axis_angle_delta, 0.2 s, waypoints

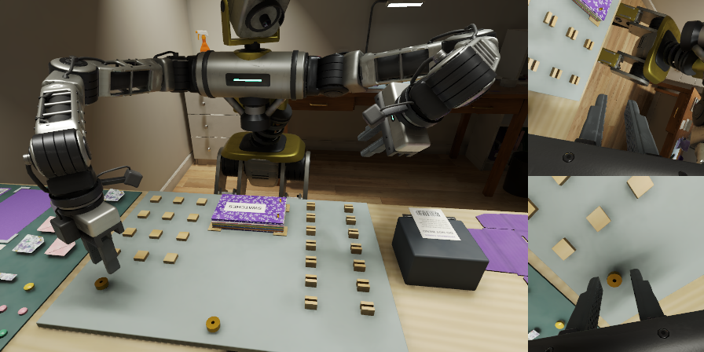R 567 -166 62, -1 0 -100, 39 92 0, 34. L 336 282 207, -58 -39 -72, -71 -19 68, 22. Base. Camera 896 184 445, -85 -16 -49, -17 98 -2

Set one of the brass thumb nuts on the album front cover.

right position: 1.2 -1.1 -1.8; rotation: -0.08 -0.06 1.00 5.0
left position: 0.0 0.0 0.0
base: 0.0 0.0 0.0
